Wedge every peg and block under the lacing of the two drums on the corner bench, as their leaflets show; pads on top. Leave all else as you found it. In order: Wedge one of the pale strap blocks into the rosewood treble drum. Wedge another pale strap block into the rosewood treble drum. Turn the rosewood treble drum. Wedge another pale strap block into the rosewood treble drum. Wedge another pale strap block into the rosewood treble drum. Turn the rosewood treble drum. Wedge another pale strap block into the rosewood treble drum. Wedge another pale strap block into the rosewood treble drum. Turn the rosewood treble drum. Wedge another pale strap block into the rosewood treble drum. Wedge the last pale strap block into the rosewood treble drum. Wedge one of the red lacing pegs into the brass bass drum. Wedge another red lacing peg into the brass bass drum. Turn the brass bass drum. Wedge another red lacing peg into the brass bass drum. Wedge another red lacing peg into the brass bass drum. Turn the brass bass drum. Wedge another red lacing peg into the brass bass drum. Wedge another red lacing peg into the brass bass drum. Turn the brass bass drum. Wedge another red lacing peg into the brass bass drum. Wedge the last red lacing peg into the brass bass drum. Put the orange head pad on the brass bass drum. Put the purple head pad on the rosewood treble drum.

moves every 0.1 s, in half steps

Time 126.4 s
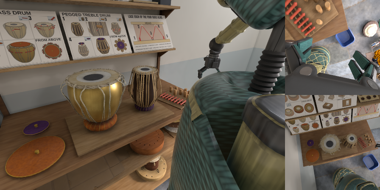C527 R618589486500600500600500493112e639460391

hold
R500496500
R500486500e500488500
R500474500e500474500
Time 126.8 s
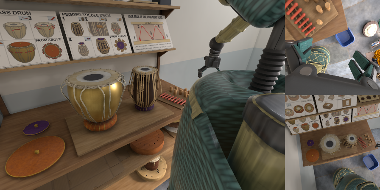C527 R618588486500600500600500493112e639459391

R498464499e500462500
R498456499e501458498
R500448500e500456496
R500452500e500458496
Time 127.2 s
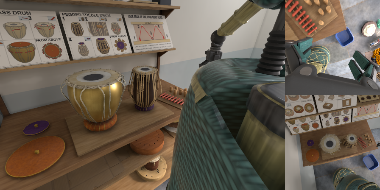C527 R618577486500600500600500493112e639450390

R501458498e501460498
R500462500e500460500
R500458500e500458500
R498460499e499460502
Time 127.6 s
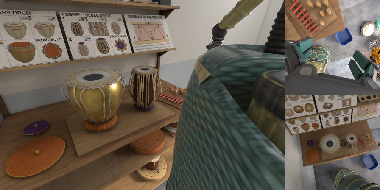C527 R618568486500600500600500493112e639441390

R498460499e500460500
R500460500e500460500
R500460500e500460500
R500460500e500460500
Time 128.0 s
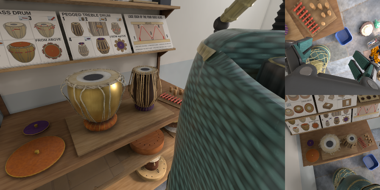C527 R618560486500600500600500493112e639433390

R498460499e500460500
R498460499e500460500
R500462500e500460500
R500462500e502460501
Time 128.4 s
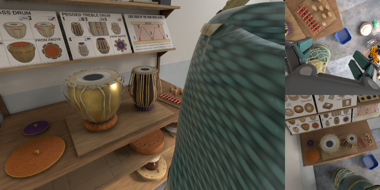C527 R618551486500600500600500493112e639424390

R500466500e500462504
R500478500e500468506
R498490499
hold
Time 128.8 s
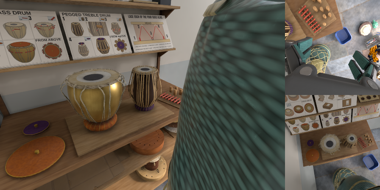C527 R618547486500600500600500493112e639418391

hold
hold
hold
hold
R500500500 B500500504
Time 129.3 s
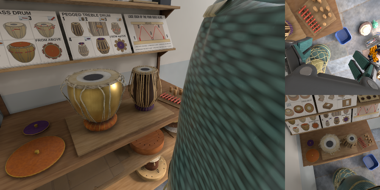C527 R618547486500600500600500493112e639418391

B501500512
B501500522
B501500531
R496498500 B502500539
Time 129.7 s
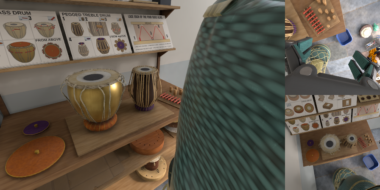C527 R608547489500600500600500499112e634418396

B502500547
R497500501 B503500555
B503500562
R496500500 B503500568
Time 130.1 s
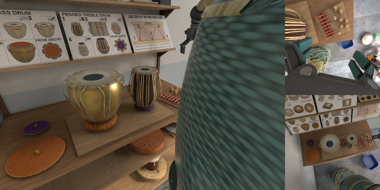C527 R583547494500600500599500512112e620418406

B504500573
B504500576
B504500579
B504500581
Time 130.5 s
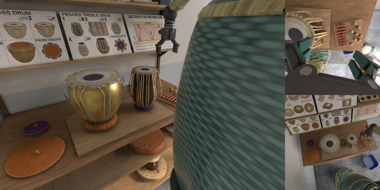C527 R537547494500600500593500537112e597418417

B504500581
B504500581
B504500579
B504500577
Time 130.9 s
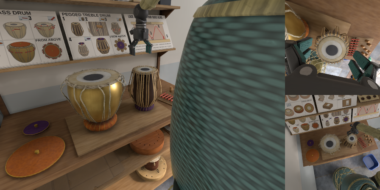C527 R494547482500600500581500559112e571418422

B503500572
B503500568
B503500560
B503500555
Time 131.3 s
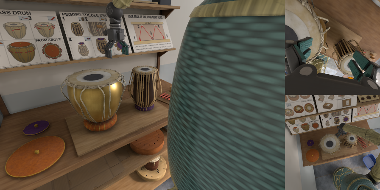C527 R461547465500600501567499574112e549418422

R502500501 B503500548
B502500539
R502498501 B501500530
B501500521
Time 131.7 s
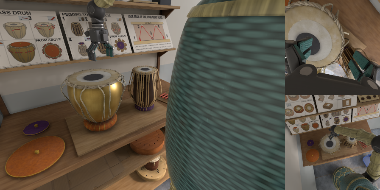C527 R444547451500600501558499582112e536418419

R504498501 B501500511
B499500503
B492500497
R503498499 B481500493
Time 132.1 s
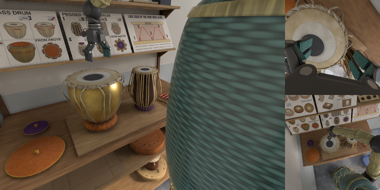C527 R442547449500600500556500583112e535418418

B471500489
B462501486
B454501483
B446501482
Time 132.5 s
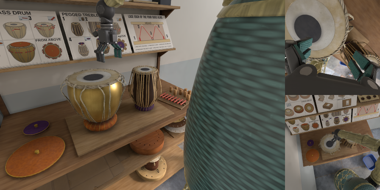C527 R458547445500600500559500581112e552418410

B440501480
R503496497 B436502479
R503498499 B432502478
B432502479
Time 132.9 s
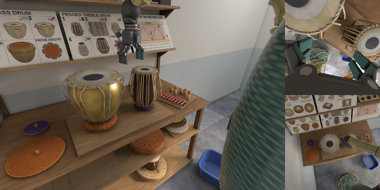C527 R492547435500600500565500576112e581418395

B434501480
B435501481
B440501480
B446501482
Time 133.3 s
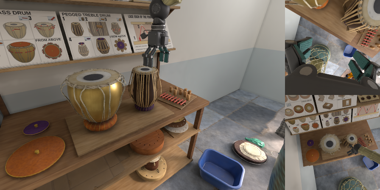C527 R522547422500600501569500572112e608418377

R497502501 B453501485
B461501488
B471501491
B481500495
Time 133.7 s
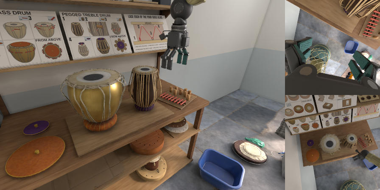C527 R539547414500600501572500570112e624418366

B492500499
hold
hold
hold
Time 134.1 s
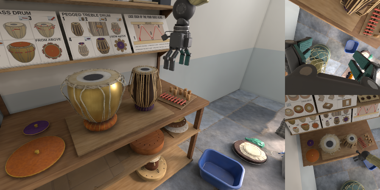C527 R541547413500600500572500569112e625418364

hold
R501498498
hold
hold
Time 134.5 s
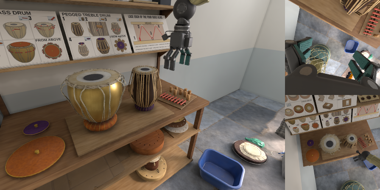C527 R541547413500600500572500569112e625418364

hold
R513512518499492502460
R527526538501482503460
R540542560500476504460
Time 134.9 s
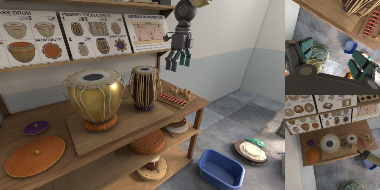C527 R544550417499600501568500574101e628419368

R546548571500470504460
R549550574500468504460
R549550574500468506474
R547550573502468507500
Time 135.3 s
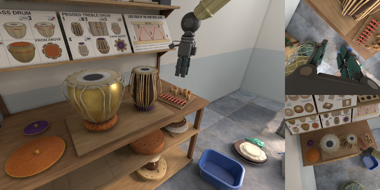C527 R554560433495600500548503587038e638427386

R550552572502468505500
R550552572502468505500
R549550574502468505500e564558575
R549548574502468505500e565560571
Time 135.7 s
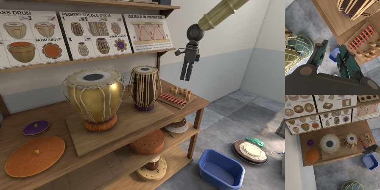C527 R564570447492600499529503596038e650438402

R551552575500466506500e561564565
R549552574500466506500e559566560
R548550571502468505500e558568556
R548550571502468505500
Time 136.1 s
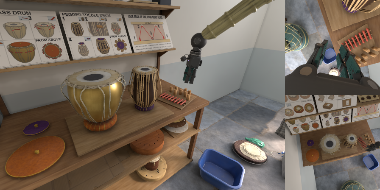C527 R576583466488599496500504600038e664453416

R549550574502468505500
R549550574502468505500
R549550574502468507500
R547550573502468507500
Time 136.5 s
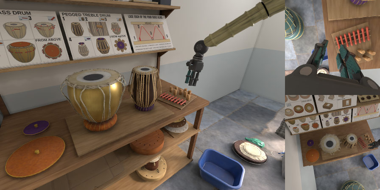C527 R587594482485599493475503597038e675469426

R550550572502468505500
R548548571502468505500
R546546571502470505500
R540540560502474505500
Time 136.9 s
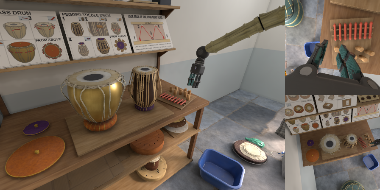C527 R598605498483598490452501588038e682486432

R529530543501482503500
R515514523501490503500
hold
R499496497
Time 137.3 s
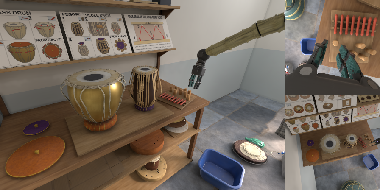C527 R602609505482598488444500583038e683492434

hold
hold
hold
R499498497
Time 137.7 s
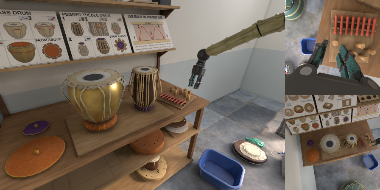C527 R602609505482598488445500583038e683492434

hold
hold
hold
R496526505
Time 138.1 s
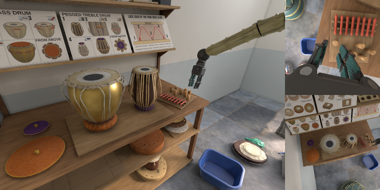C527 R602609505482598489445500583038e683492434

R491552512e478536513
R490564515501500498500e473544516
R493562514
R498554506
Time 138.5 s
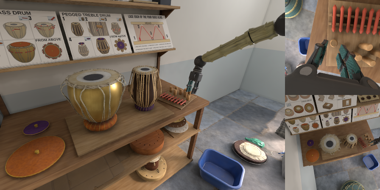C527 R600623508483598488444501583038e677500437

R500542500
R499522497
R499508497
hold
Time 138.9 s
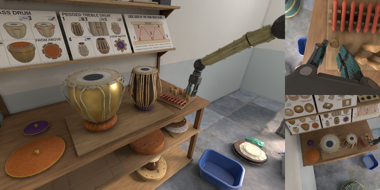C527 R600628508483598488445500583038e675504438

hold
hold
R500498500
hold
R500498500
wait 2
R501498498500500500476
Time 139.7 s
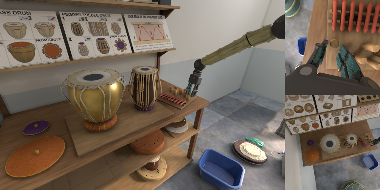C527 R600628508483598489445500583038e675504438

hold
hold
hold
R498494499
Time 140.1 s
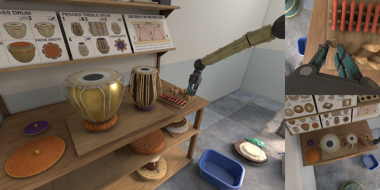C527 R600628508483598489445500583025e676504438

R498472499
R499446497
R496424494503500503500
R489420489507500509500
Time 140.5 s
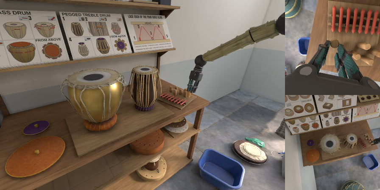C527 R600618507482598490445498583025e679498437

R473442479517500523500
R458468469525498537500
R450484462531500543500e592504481
R447486459535502545500
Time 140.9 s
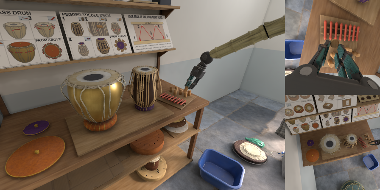C527 R592609502460591506448472581025e694493432

R444486456537504544500
R444486456537504539500
R450488458532504533500
R458490465529504526500
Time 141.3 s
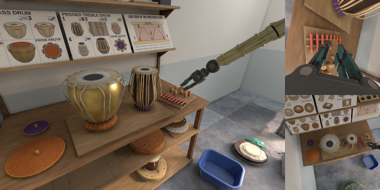C527 R581607493437572529463439570025e695486430

R464490470527506521500e390426491
R462488469529506519500e398450494
R456486464539508521500e400474499
R449488460545510521500e394494503
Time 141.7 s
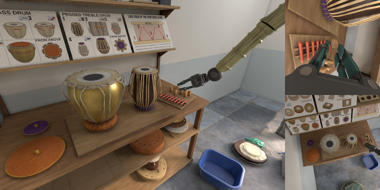C527 R572604486428551547477419554025e673474428

R444488456551510519500e390514508
R443486453553510518500e397534513
R445486454553510518500e406552516
R451488458549508518500
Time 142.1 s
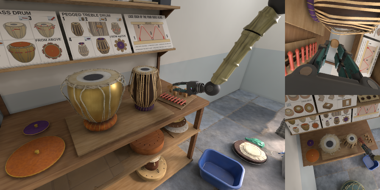C527 R562601478427524564490404525025e651479430

R461492468539506515500
R472494477528504510500
hold
R495498496504500501500
